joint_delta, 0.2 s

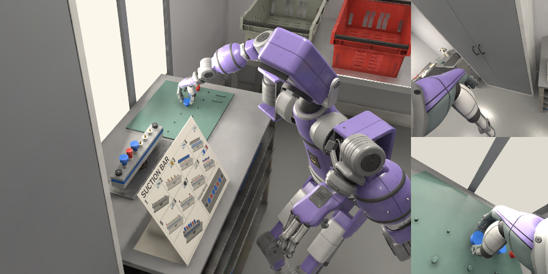R joints 114 125 -118 85 68 -26 41, 137 -740 817, 0 -1 -100, 46 -89 0, 28, tips 15 24 124, 24 67 125, 7 67 125, -10 41 66. L joints 112 69 -25 103 80 -115 23, 434 388 1221, 0 0 -100, -100 0 0, 96, tips 15 12 123, 21 -106 124, 4 -106 125, -13 -107 122. Torso joints 397. Base. Camera 959 881 2033, -39 -68 -62, -87 50 0

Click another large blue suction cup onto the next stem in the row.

R499500501501501499499481t502520495i498491497m499491497r500500497 B500500500
